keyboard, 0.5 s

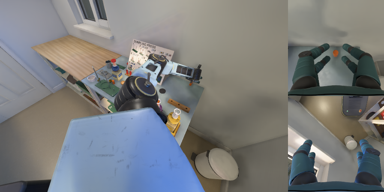R 344 222 -355, 0 100 0, -18 0 98, 112, tips 19 -66 131, 19 66 131, -19 66 131, -19 -66 131. L 419 540 626, 43 67 61, 82 0 -57, 31, tips 18 23 131, 19 -24 131, -19 -23 131, -19 23 131. Base. Head 80 51. Camera 635, 0 78 63, 100 0 0

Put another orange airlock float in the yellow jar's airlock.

L> d9 f16 w12 j1
